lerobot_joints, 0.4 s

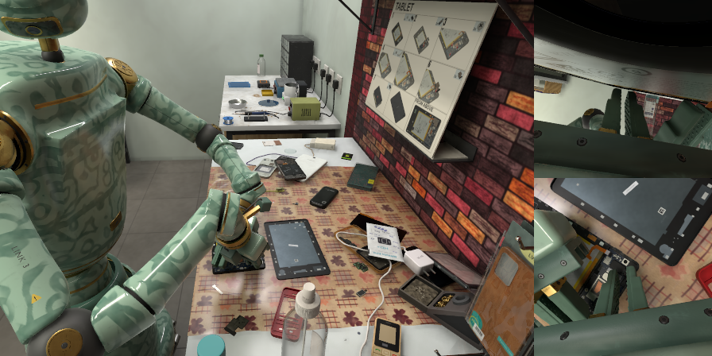R joints 53 32 -52 110 81 -96 30, 513 -85 21, 25 37 -89, 84 -54 1, 11. L joints 62 21 -75 88 123 -55 126, 436 -95 22, -24 -86 -44, 96 -27 1, 7. Torso joints 223. Base. Camera 567 -655 553, -4 87 -48, 100 5 1
{"right_j1.pos": 53.4, "right_j2.pos": 32.5, "right_j3.pos": -52.3, "right_j4.pos": 110.4, "right_j5.pos": 81.0, "right_j6.pos": -96.0, "right_j7.pos": 29.6, "right_grip.pos": 10, "left_j1.pos": 62.1, "left_j2.pos": 21.3, "left_j3.pos": -74.9, "left_j4.pos": 88.3, "left_j5.pos": 122.7, "left_j6.pos": -54.7, "left_j7.pos": 126.3, "left_grip.pos": 7, "t1.pos": 223.1, "forward.pos": 0.0, "left.pos": 0.0, "turn_left.pos": 0.0}

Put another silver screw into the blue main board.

{"right_j1.pos": 55.8, "right_j2.pos": 32.9, "right_j3.pos": -52.5, "right_j4.pos": 111.8, "right_j5.pos": 84.3, "right_j6.pos": -98.6, "right_j7.pos": 32.4, "right_grip.pos": 10, "left_j1.pos": 66.3, "left_j2.pos": 27.1, "left_j3.pos": -72.8, "left_j4.pos": 94.6, "left_j5.pos": 126.6, "left_j6.pos": -59.4, "left_j7.pos": 127.1, "left_grip.pos": 8, "t1.pos": 223.0, "forward.pos": -0.1, "left.pos": 0.0, "turn_left.pos": 0.0}
